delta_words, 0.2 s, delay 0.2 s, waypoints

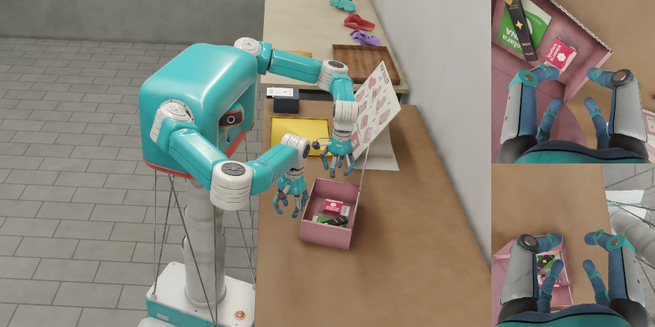R 155 1023 1267, 0 100 -1, -37 1 93, 44, tips 0 -28 124, 29 0 123, 0 29 123, -29 0 124. L 321 1021 1472, -2 100 -2, -90 -1 45, 52, tips 0 32 123, 33 0 124, 0 -32 123, -32 0 123. Base. Camera 1174, 1 56 83, 100 -2 0

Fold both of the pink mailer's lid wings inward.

R right 4 up 32 near 98 tipaway 0 close 22t500513495i483500494m500483494r517500494 L right 12 up 61 away 65 tipnear 13 ccw 28 tipleft 14 close 16t500491500i491500500m500508500r508500500 B499500498
